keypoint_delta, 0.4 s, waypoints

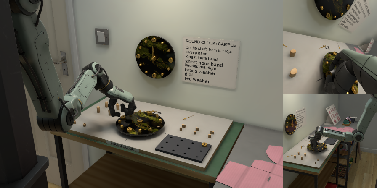R -95 615 1245, 0 100 0, 98 0 20, 10, tips 22 34 129, 24 72 131, 8 53 80, -13 51 72. Base. Camera 1517, -1 38 93, 100 2 0

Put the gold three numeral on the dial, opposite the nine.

R500489500493500498508500501t500497500i499509499m499499508r500498507 B500500500
